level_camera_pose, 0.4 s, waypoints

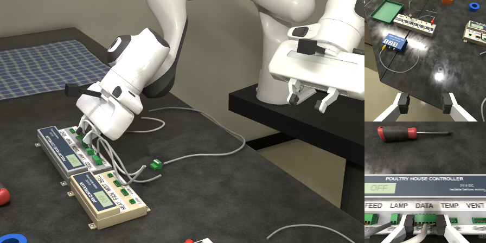R -235 545 1125, -63 70 -34, -48 0 88, 29. L 228 397 943, -45 71 -54, -77 0 64, 43. Camera 598, -1 42 91, 100 2 0
R441636531437570466452500588029 L557599486455571446423500564043

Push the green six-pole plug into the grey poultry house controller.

R441638531437570466452500588001
